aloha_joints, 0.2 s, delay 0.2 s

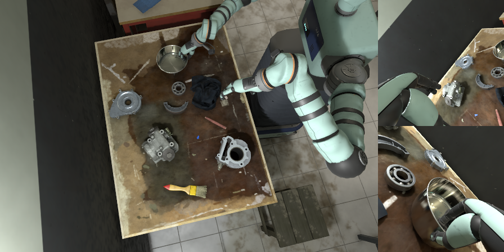R joints 48 26 -37 94 48 -93 72, 575 -91 52, 0 0 -100, 99 12 0, 0, tips 13 36 104, 17 47 104, 3 47 105. L joints 95 91 -50 128 121 -105 96, 440 243 383, 0 0 -100, -100 0 0, 81, tips 13 10 103, 18 -89 104, 3 -90 105. Torso joints 209. Base. Camera 633 538 1145, -3 -26 -97, -100 10 1
[1.664, 1.582, -0.869, 2.229, 2.114, -1.834, 1.672, 1.00, 0.013, 0.010, 0.103, 0.018, -0.089, 0.104, 0.003, -0.090, 0.105, 0.846, 0.462, -0.654, 1.636, 0.836, -1.632, 1.252, 0.00, 0.013, 0.036, 0.104, 0.017, 0.047, 0.104, 0.003, 0.047, 0.105, 0.209, 0.000, 0.000, 0.000]

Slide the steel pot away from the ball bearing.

[1.665, 1.583, -0.869, 2.231, 2.114, -1.834, 1.673, 1.00, 0.013, 0.010, 0.103, 0.018, -0.089, 0.104, 0.003, -0.090, 0.105, 0.848, 0.461, -0.653, 1.634, 0.836, -1.632, 1.252, 0.00, 0.016, 0.059, 0.092, 0.017, 0.032, 0.098, 0.004, 0.036, 0.100, 0.209, 0.000, 0.000, 0.000]
